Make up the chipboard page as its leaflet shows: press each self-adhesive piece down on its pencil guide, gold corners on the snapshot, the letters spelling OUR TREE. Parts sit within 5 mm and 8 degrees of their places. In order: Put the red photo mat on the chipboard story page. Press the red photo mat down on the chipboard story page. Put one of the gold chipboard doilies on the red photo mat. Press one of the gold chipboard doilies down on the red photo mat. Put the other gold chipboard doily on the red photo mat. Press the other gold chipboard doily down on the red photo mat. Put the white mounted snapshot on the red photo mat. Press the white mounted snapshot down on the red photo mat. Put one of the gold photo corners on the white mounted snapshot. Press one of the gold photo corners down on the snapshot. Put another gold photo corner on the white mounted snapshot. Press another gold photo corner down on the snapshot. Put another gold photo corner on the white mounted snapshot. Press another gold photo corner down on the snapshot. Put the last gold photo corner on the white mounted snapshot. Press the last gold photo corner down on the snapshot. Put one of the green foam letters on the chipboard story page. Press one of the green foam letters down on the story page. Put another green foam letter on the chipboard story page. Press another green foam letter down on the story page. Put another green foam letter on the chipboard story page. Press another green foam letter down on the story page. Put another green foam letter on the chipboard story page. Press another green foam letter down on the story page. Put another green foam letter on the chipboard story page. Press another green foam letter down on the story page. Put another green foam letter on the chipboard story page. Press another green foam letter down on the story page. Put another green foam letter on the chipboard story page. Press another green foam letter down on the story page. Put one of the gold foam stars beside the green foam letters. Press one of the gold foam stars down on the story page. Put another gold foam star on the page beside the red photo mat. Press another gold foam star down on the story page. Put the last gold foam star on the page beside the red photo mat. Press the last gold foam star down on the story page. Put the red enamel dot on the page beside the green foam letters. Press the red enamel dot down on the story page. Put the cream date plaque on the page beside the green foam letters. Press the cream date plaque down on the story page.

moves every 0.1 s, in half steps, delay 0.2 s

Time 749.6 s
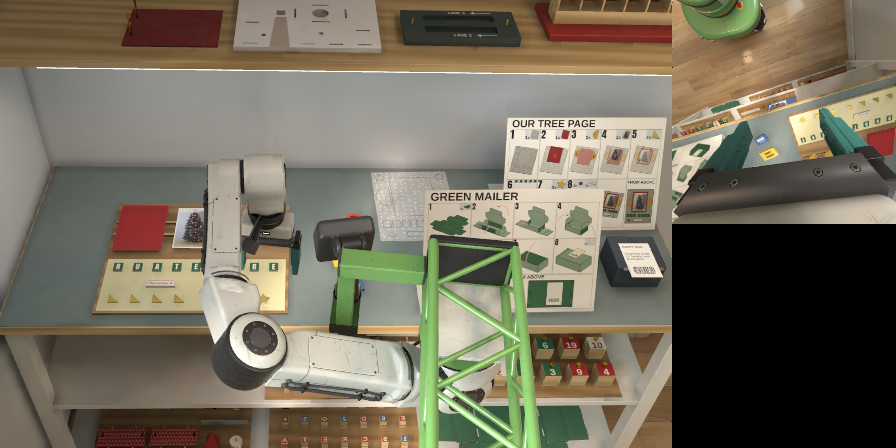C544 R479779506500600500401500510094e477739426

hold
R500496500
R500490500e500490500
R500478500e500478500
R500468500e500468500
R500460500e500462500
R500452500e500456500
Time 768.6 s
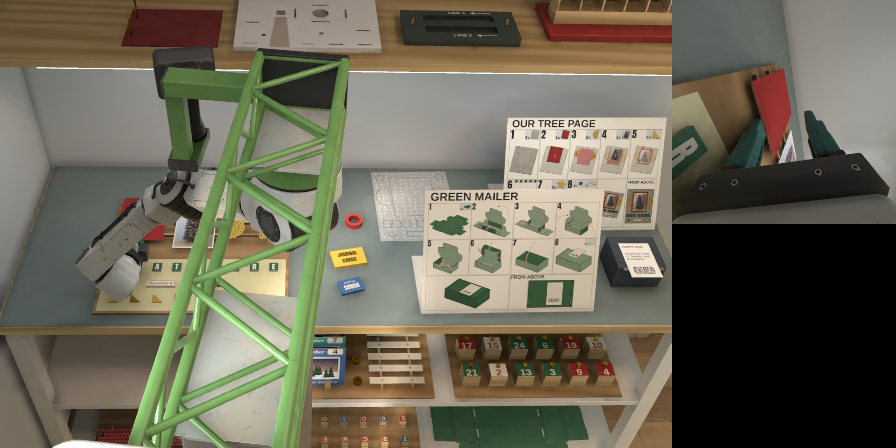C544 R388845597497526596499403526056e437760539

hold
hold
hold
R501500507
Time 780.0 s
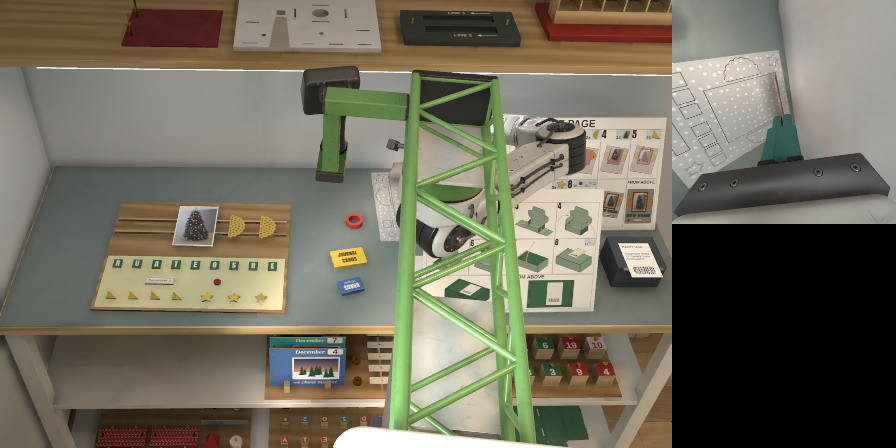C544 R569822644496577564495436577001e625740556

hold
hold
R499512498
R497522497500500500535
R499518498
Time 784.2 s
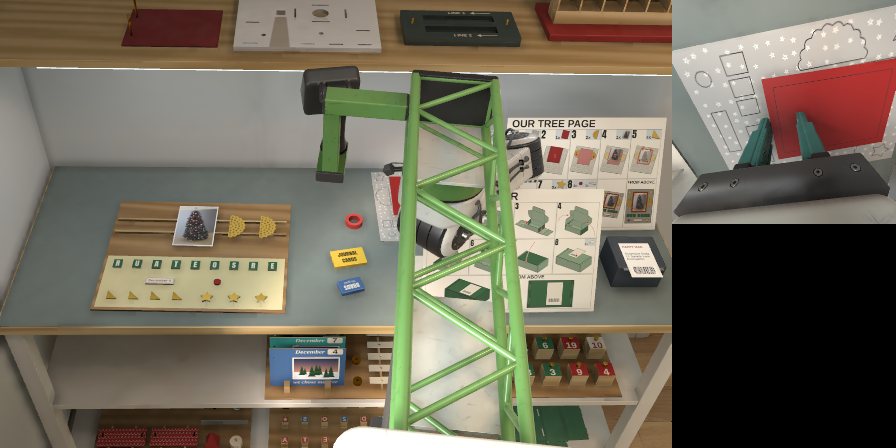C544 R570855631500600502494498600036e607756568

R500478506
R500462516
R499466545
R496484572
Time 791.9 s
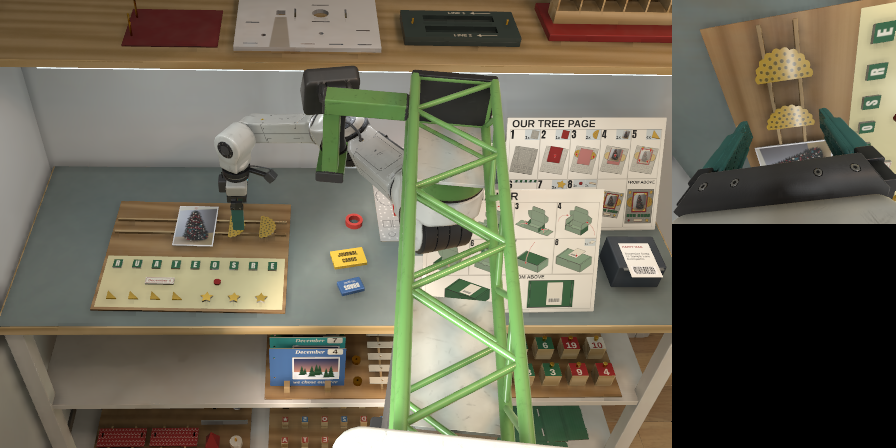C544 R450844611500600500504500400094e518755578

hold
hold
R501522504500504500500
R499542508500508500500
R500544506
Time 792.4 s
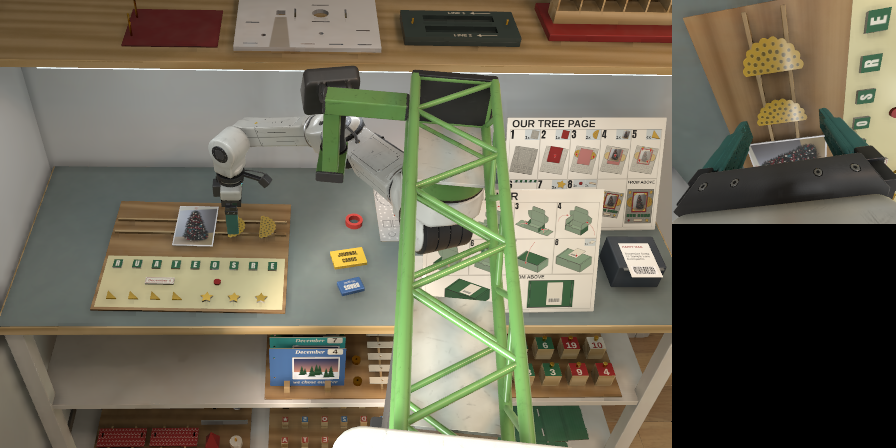C544 R448845610500600500504500400094e517756577

R500530503
R500516500
hold
hold
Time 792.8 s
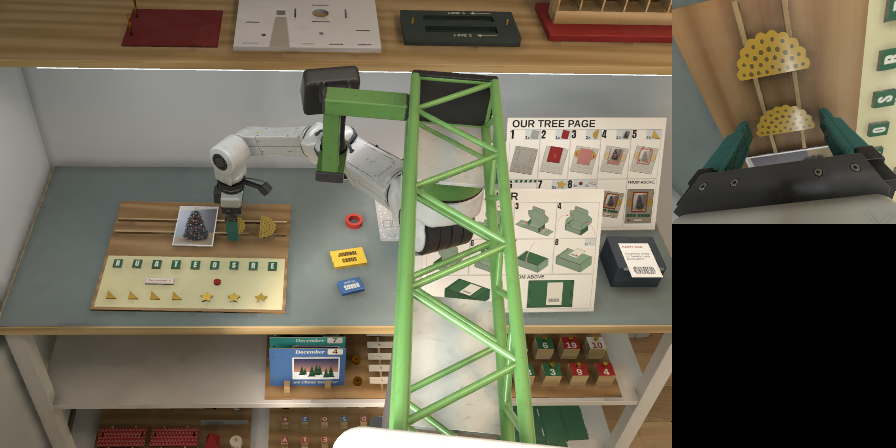C544 R448853611500600499501499400094e514761573

R503500500502500499484
hold
hold
hold
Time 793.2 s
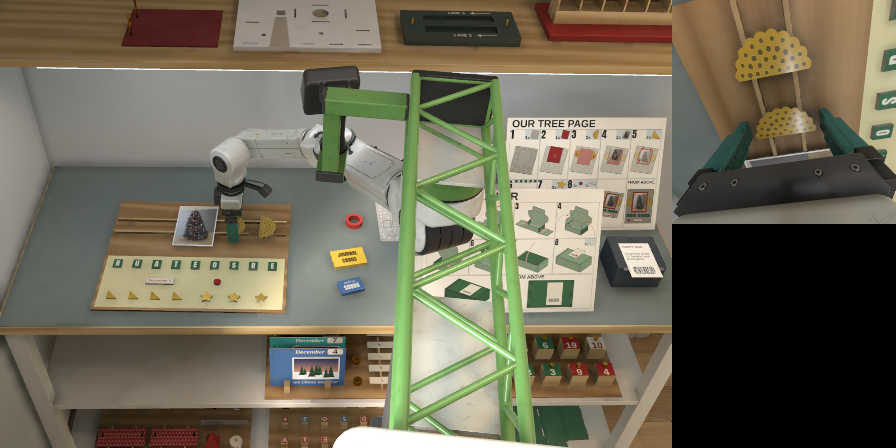C544 R449853611500600500501500400094e514761574

hold
hold
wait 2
R500478500
R503458503500494500500
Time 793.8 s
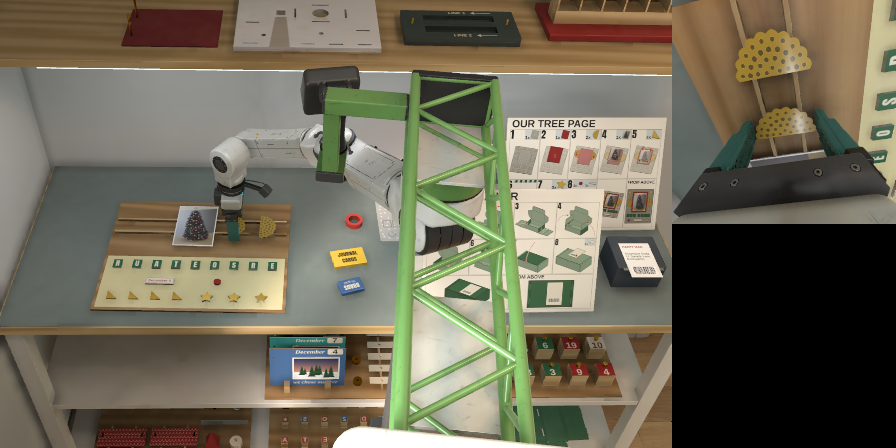C544 R449853611500600500501500400082e514761574

R517456514498466501500
R534474521498438501500
R544488531500422500500
R546496532500418500500
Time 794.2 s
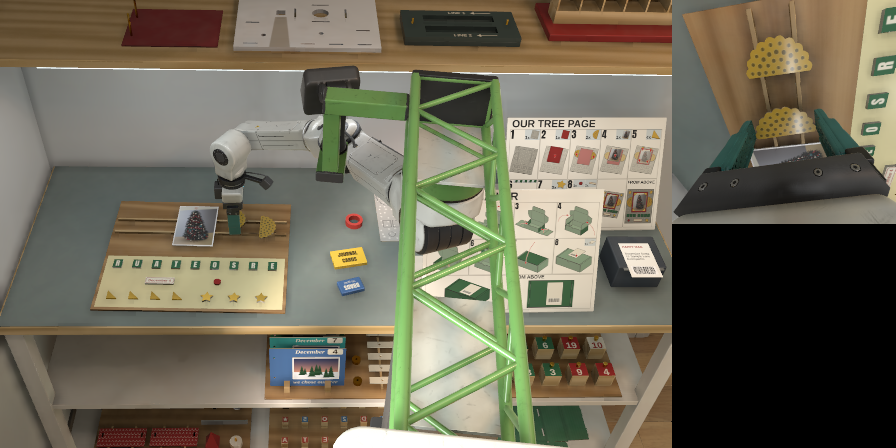C544 R451846613500600500517500401082e520756578

R546498532500418500500
R548500535500418500500
R550500537500418500500
R554500538500418500500
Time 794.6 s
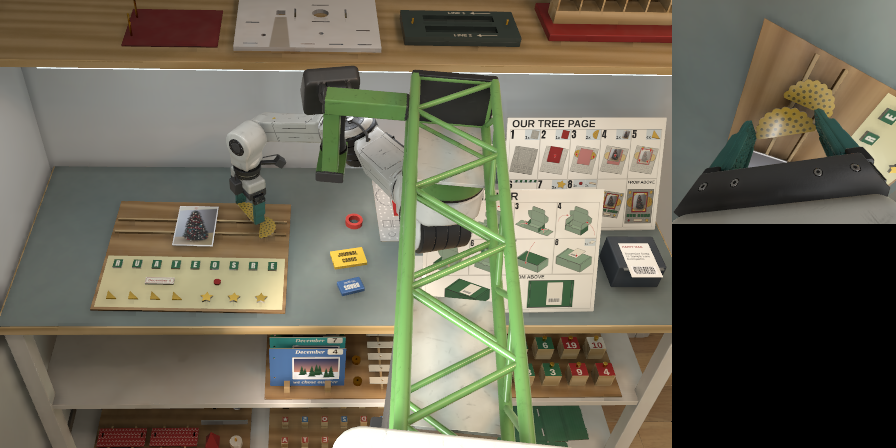C544 R460846619500600500569500428082e527756581

R558500537500416500500
R561500538500416500500
R565500536500416500500
R569500535500418500500
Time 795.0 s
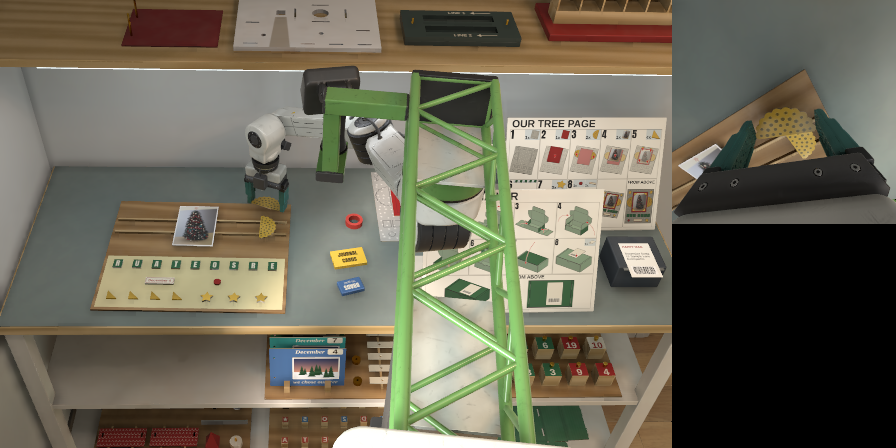C544 R472846627500600500598500479082e535756583

R575500536500418500500
R581498536498416501500
R591498536498416501500
R598500532500418500500
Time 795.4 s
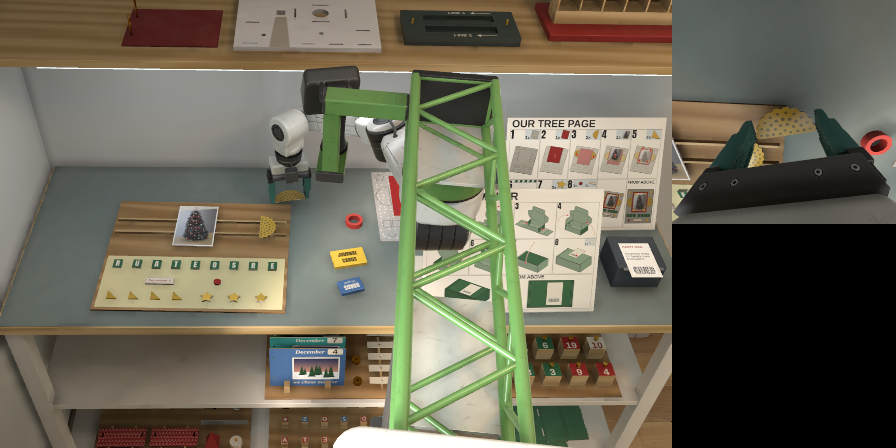C544 R487846635500600500592500538082e546756585

R605500531500418500500
R614498529500416500500
R625498527500418500500
R633498524500422500500
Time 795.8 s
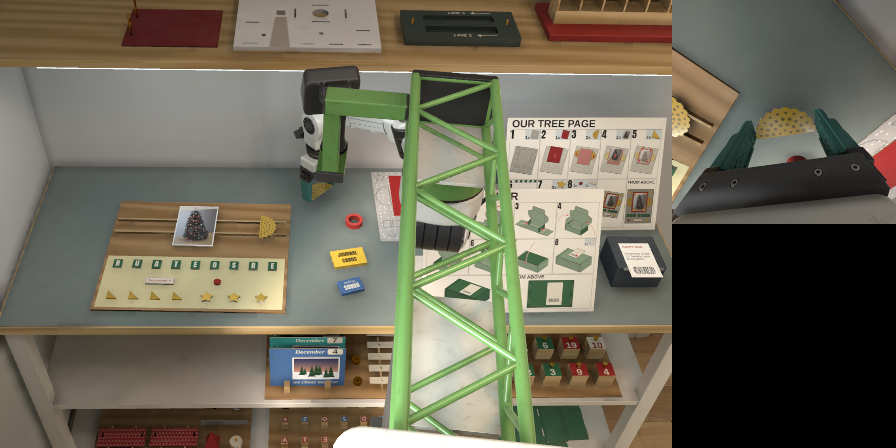C544 R509846642500600500555500584082e562755585

R637498522500436500500
R633500518498452501500
R603512513500468500500
R565522505500482500500
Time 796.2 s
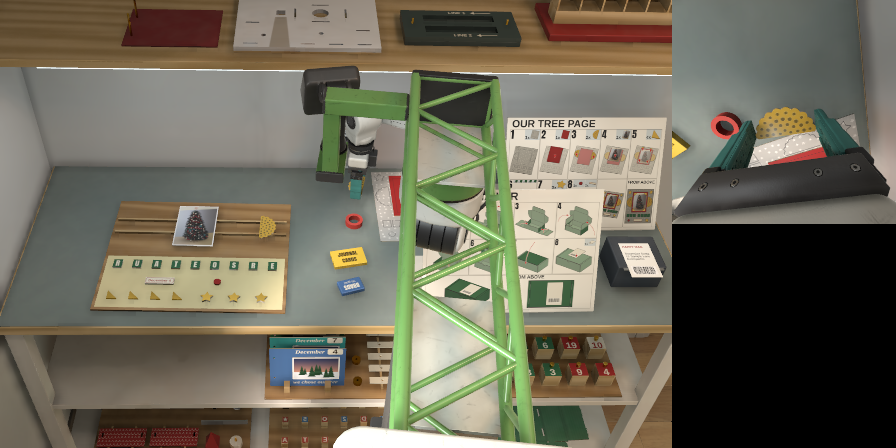C544 R537846646500600500507500600082e580755582

R530518501
R510506502500496500500
hold
hold
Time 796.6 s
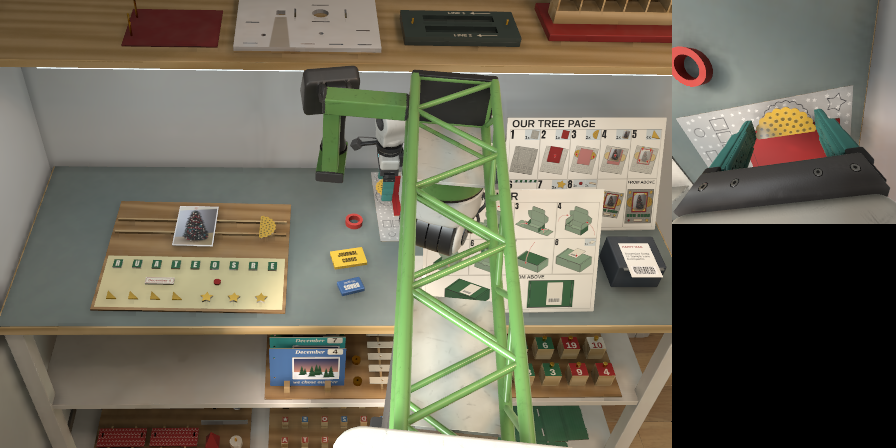C544 R549849647500600500495500600082e583757580

hold
R497516500
R496532498
R496534498
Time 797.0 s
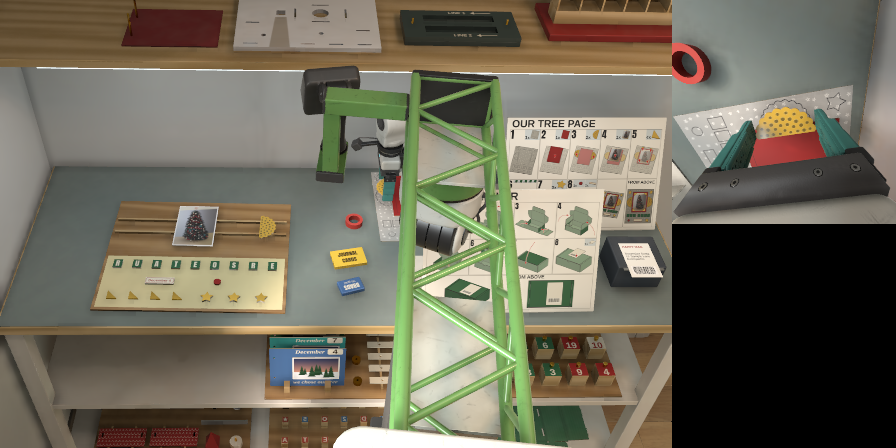C544 R549849648500600500494500600082e582758580

R500522500502500499510
R500510500
R499504498500500500500
hold
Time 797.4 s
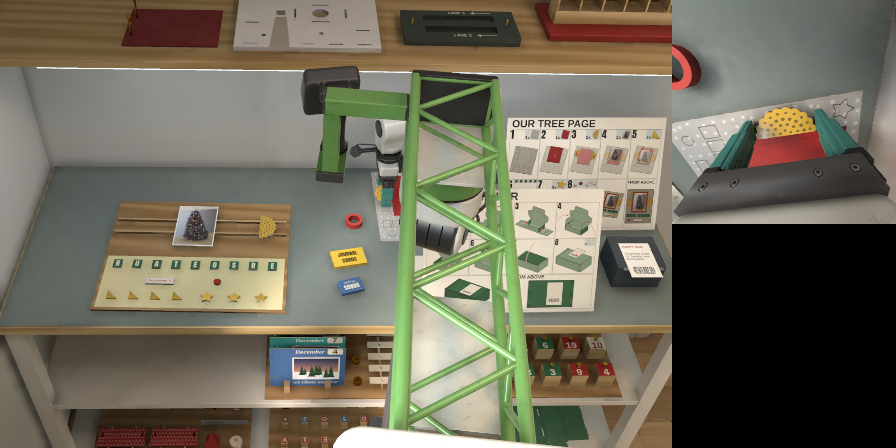C544 R548855648500600500494500600082e580761580

hold
hold
hold
hold
R500492500
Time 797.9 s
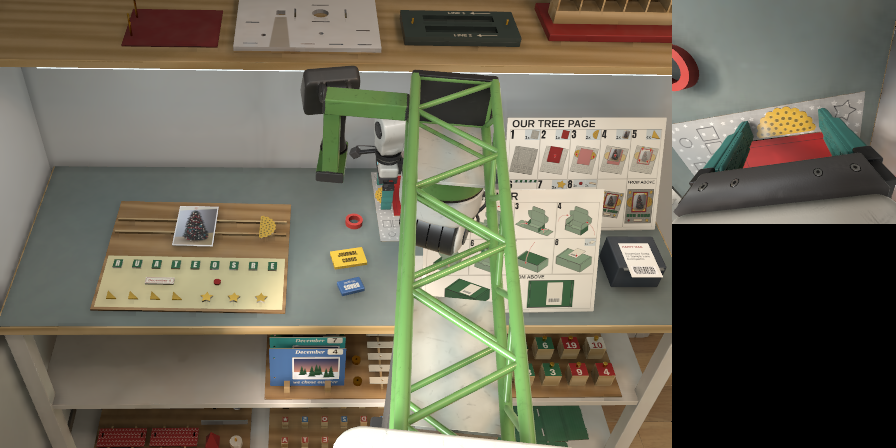C544 R548855648500600500494500600092e580762580

R499488498500500500460
R499490498500500500460
R500496500500500500460
hold
R500498500500500500464
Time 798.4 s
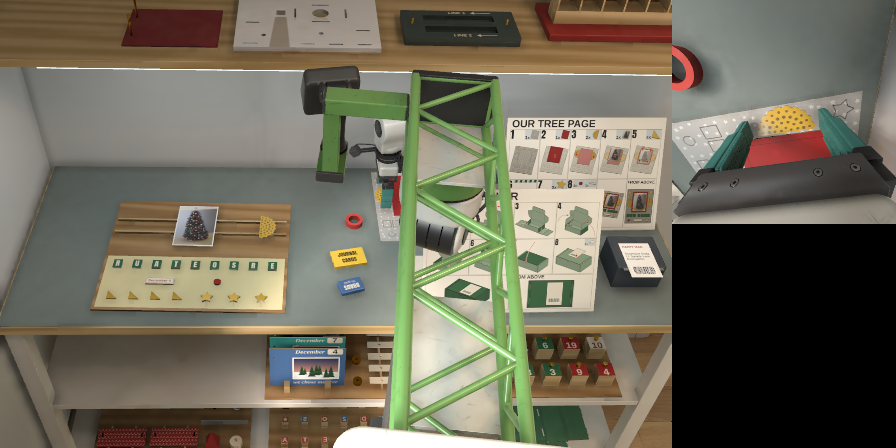C544 R548854647500600500494500600091e581761580

hold
hold
hold
R500502500
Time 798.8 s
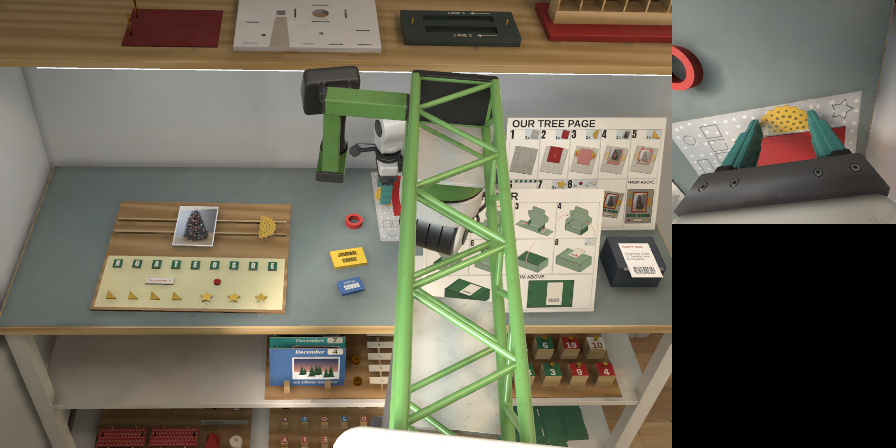C544 R548854648500600500494500600055e581760580

R500510500
R499516498
R499514498
hold
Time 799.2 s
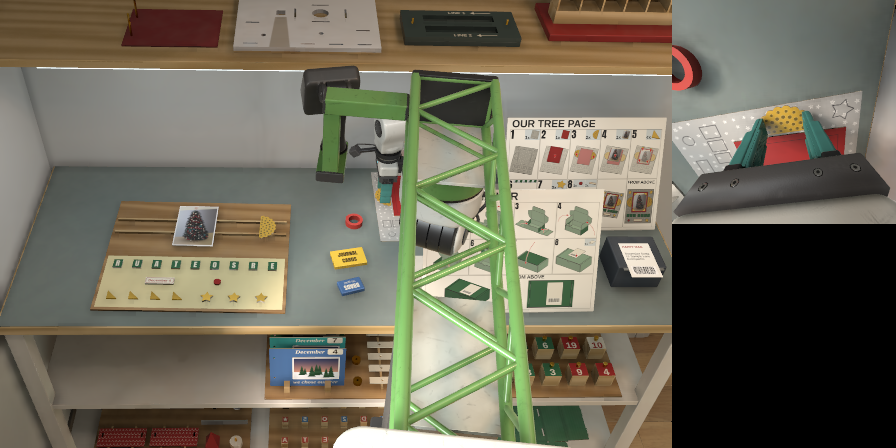C544 R548855648500600500494500600050e580761580

hold
R499484498
R496456498500500500540
R474436501500502500540
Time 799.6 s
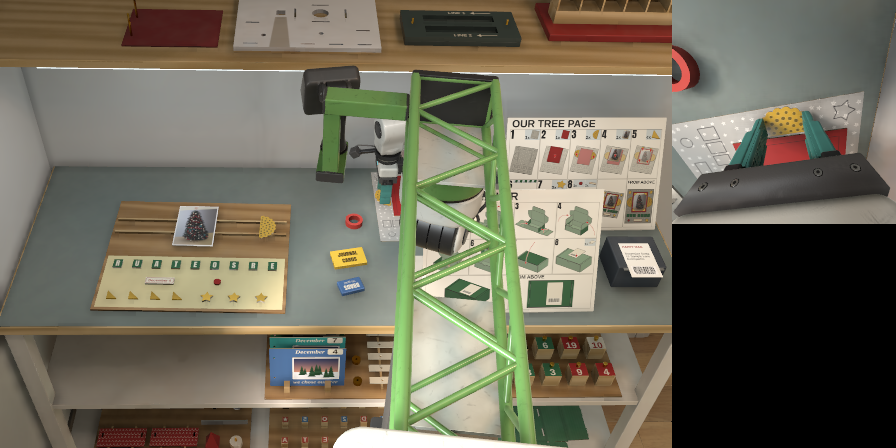C544 R548854647500600500494500600050e580761580

R446440498500502500540
R405464499500500500540
R379486500500502500540
R361498500500502500540
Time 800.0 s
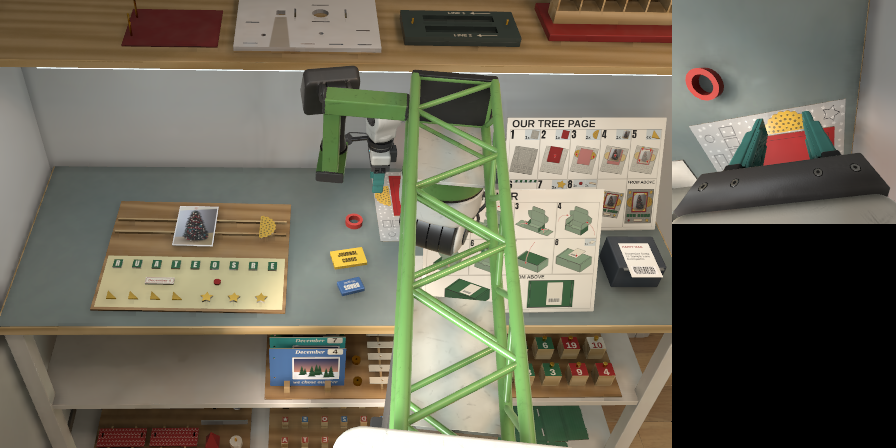C544 R537843648500600500495500600054e578754583

R362500499500502500500
R363500490500502500500
R365502481
R368500465500502500500
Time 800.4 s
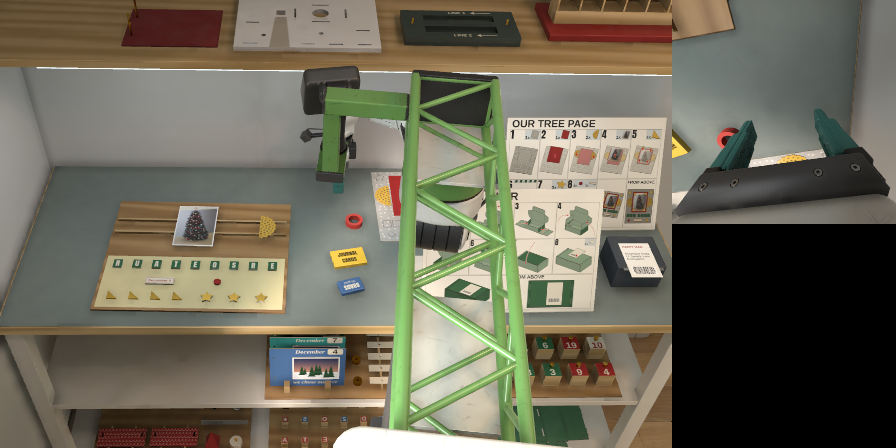C544 R508843647500600500497500600090e554756585

R375500449
R388498427500502500500
R404498409
R425498393501502502500
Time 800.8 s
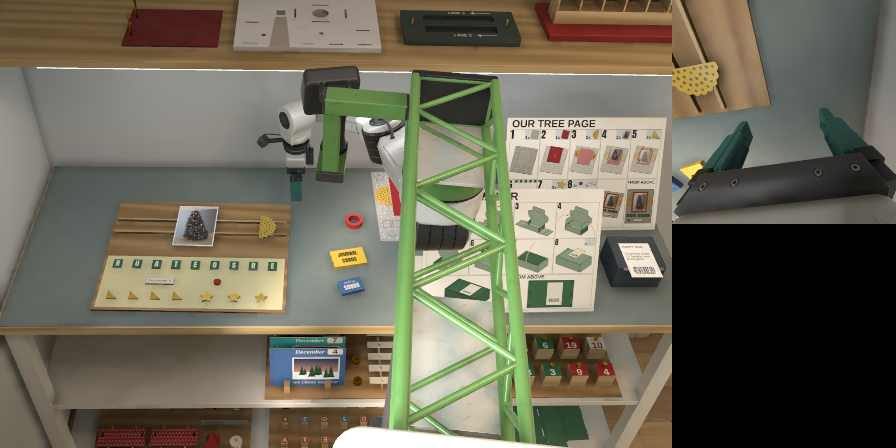C544 R482844637500600500498500600094e537757583

R447500385
R471504404500502500500
R483508433
R494506465
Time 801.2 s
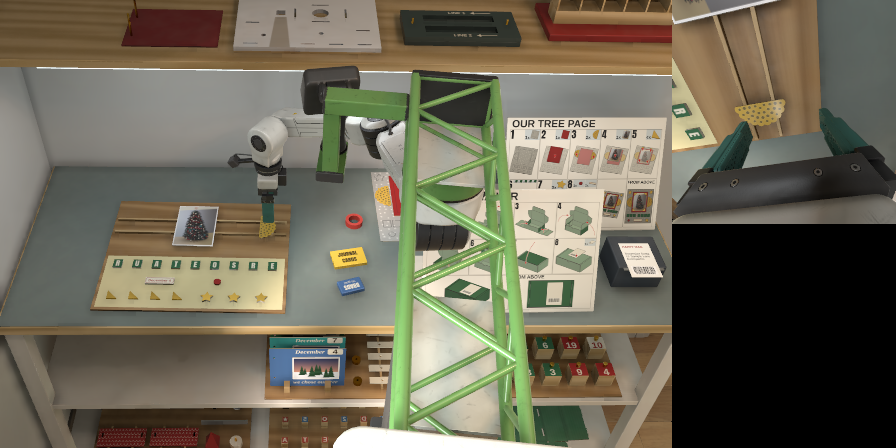C544 R469844615500600501499499600094e539753584

hold
hold
hold
R500500500
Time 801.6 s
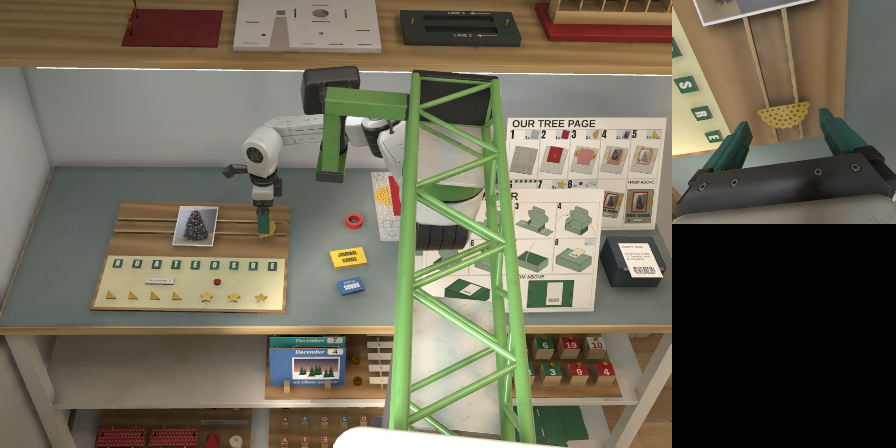C544 R468845611500600500499500600094e539753584

hold
hold
R500500500
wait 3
R500520500
R502540499500502500500
R502542499
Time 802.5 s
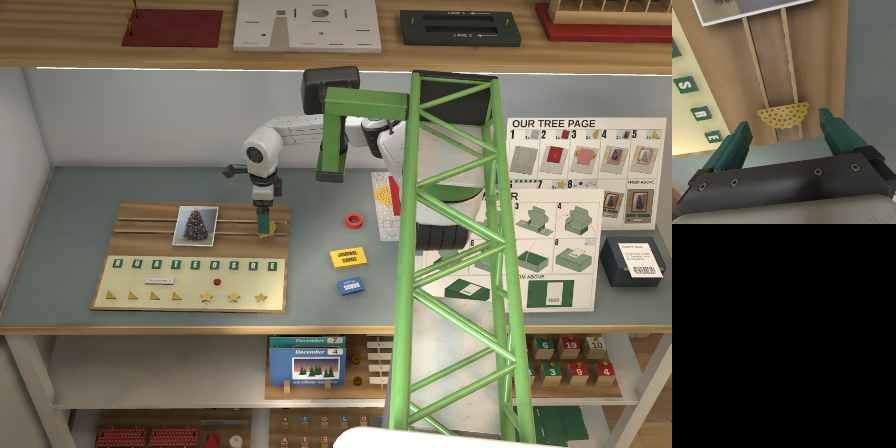C544 R468845611500600500499500600094e539754584

R500528500
R502514499
hold
R500500500
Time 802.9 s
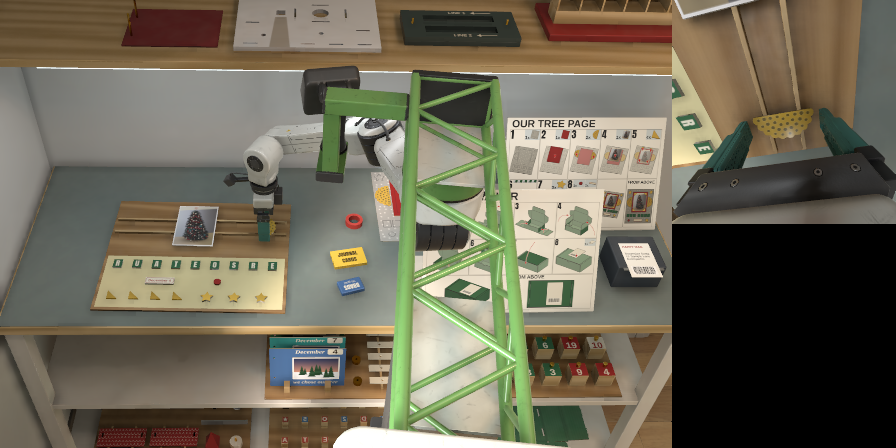C544 R468853611500600500500500600094e537758583

R500500500500500500484
hold
hold
hold
hold
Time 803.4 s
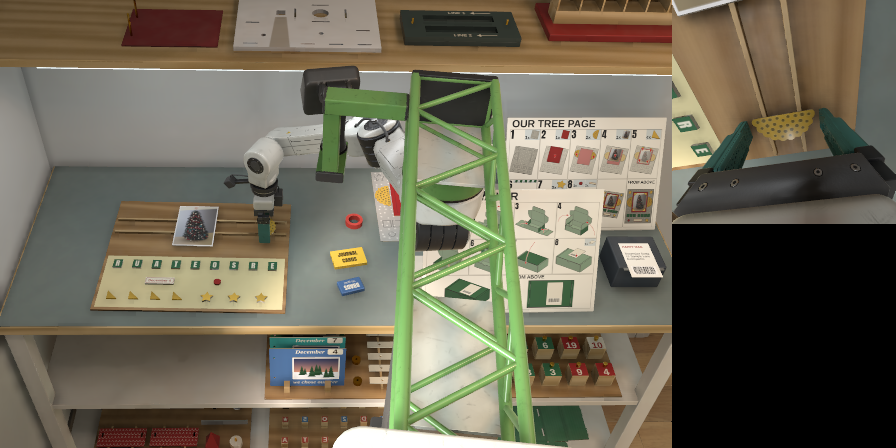C544 R469853611500600500500500600094e537758583

hold
hold
hold
R500478500
R504460507
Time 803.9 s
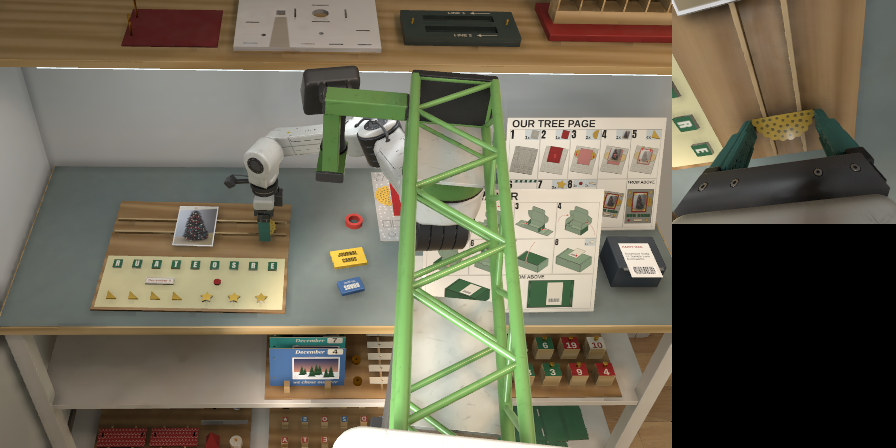C544 R469853611500600500500500600082e537758583

R525460536
R551474567500498500500
R581486583
R600494580500498500500
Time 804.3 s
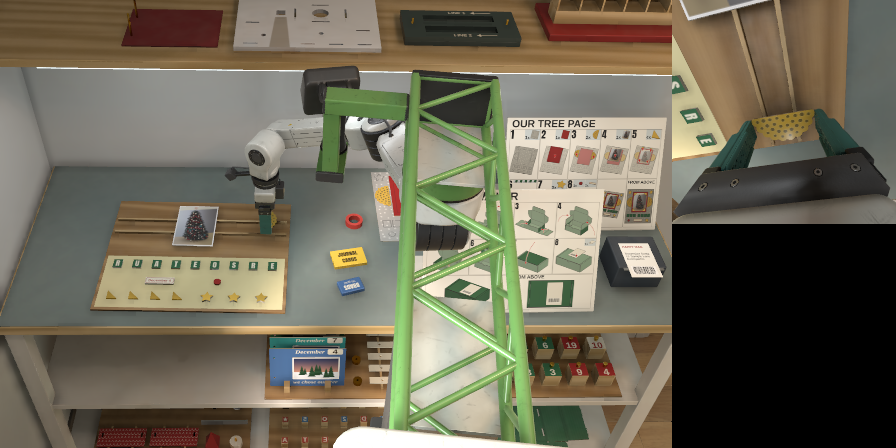C544 R472847616500600500500500600082e542754585

R617500566500498500500
R625500551500498500500
R632500538500498500500
R633498526500498500500
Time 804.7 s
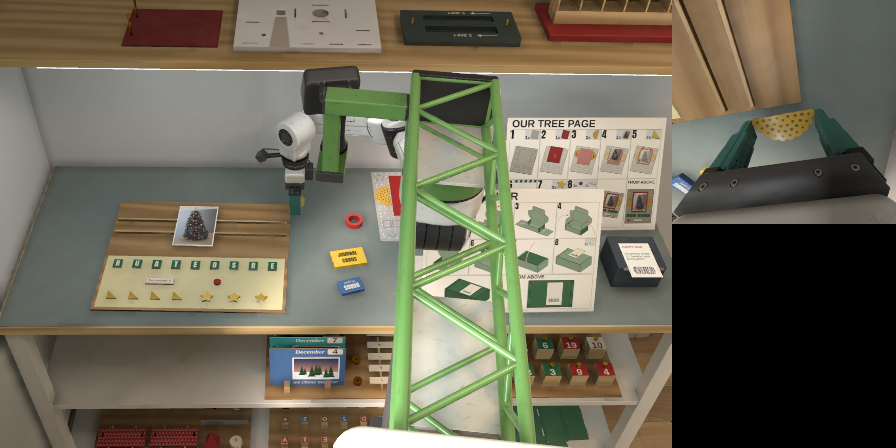C544 R494846631500600500498500600082e557754585

R635498519500498500500
R635500517
R636500515499498498500
R635498517
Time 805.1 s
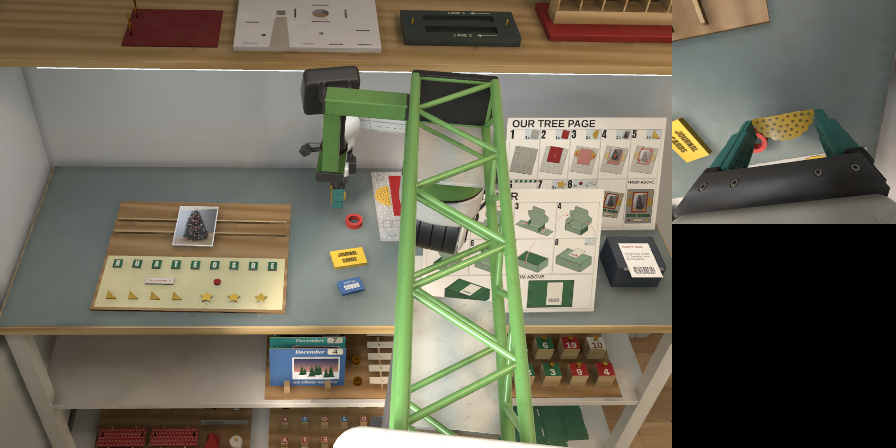C544 R522845636500600500497500600082e578753583

R635498519500498500500
R634500522
R634500525
R632498529500498500500
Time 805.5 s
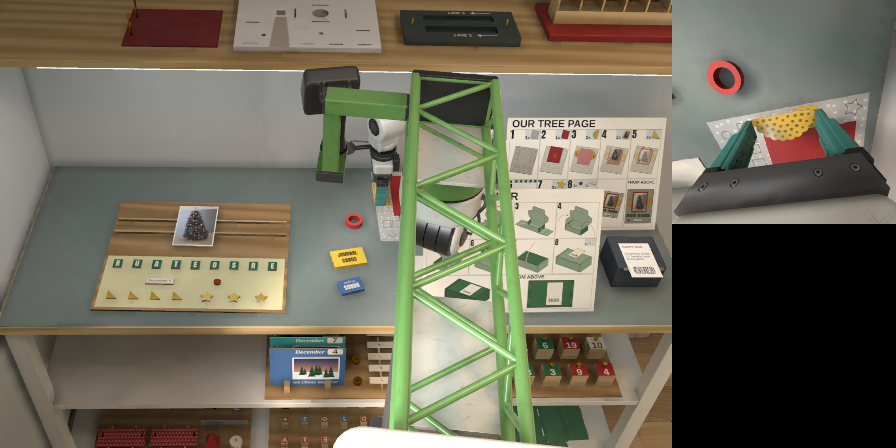C544 R551845640500600500495500600082e594753577

R629498537
R619502541
R587514531
R554524520
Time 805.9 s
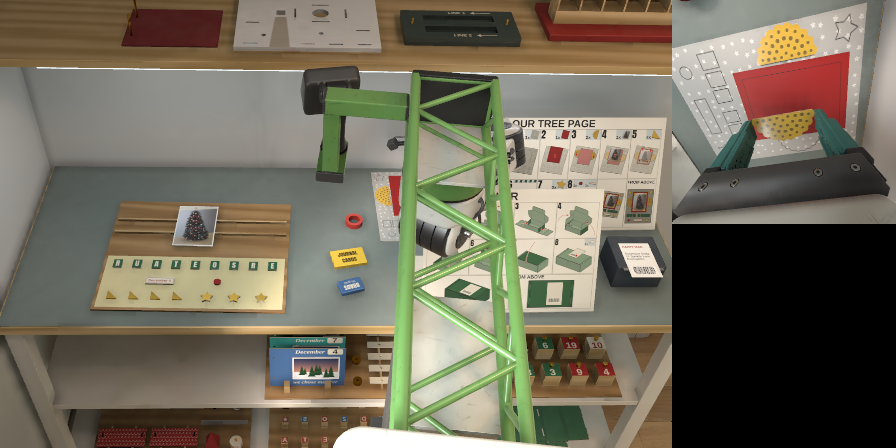C544 R578845646499600500495500600082e599755573

R522520510
hold
R500500500
hold
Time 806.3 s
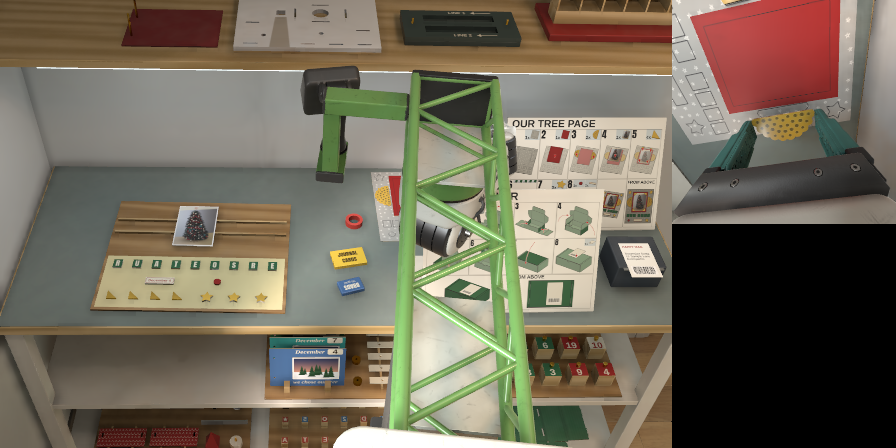C544 R589849650500600500495500600082e596759574

hold
R499516498
R499532496
R499534496
R500522500500500500510
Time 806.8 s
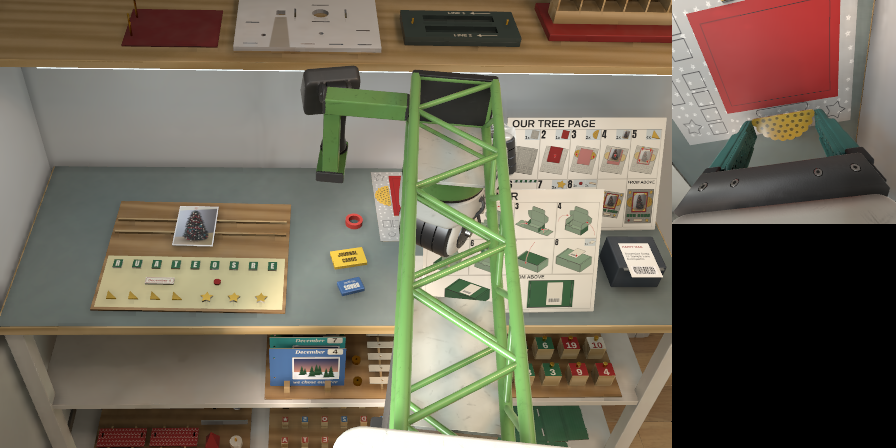C544 R589851650500600500495500600082e595761574

R500512500
hold
hold
hold
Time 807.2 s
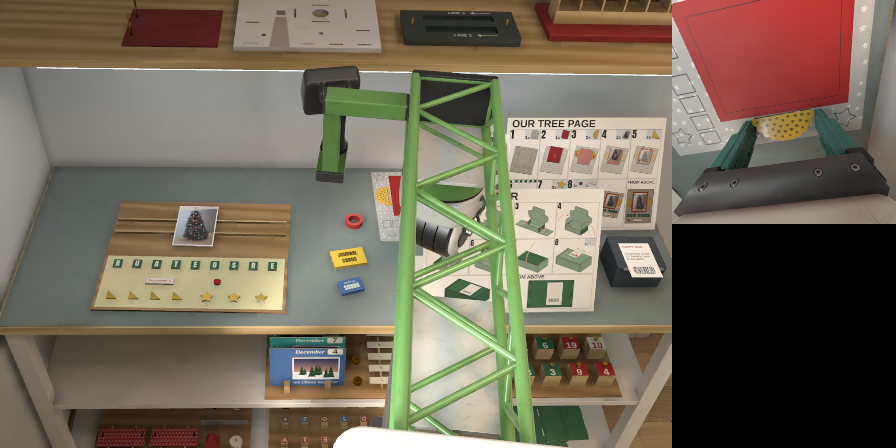C544 R589855650500600500495500600089e593764574

hold
R503494500
R506488500500500500460
R506488500500500500460
R503494500500500500460
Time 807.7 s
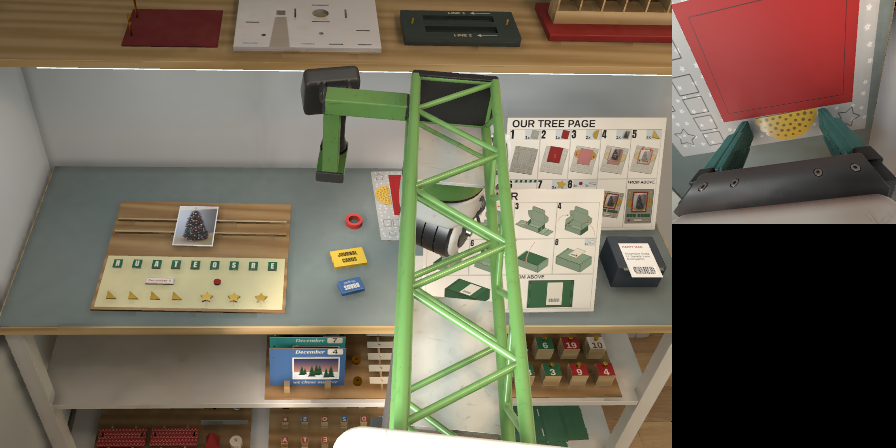C544 R589855650500600500495500600092e593763574

R500498500500500500461
hold
hold
hold
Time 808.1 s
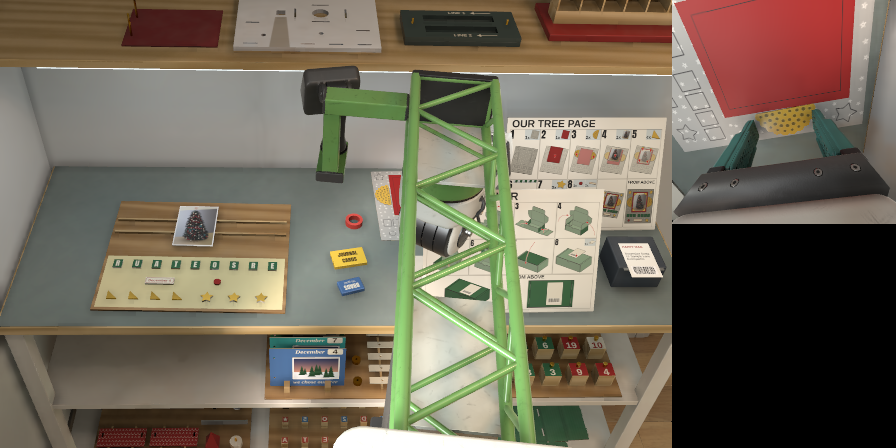C544 R589854650500600500495500600066e594763574

hold
R500502500
R500510500
R499518498
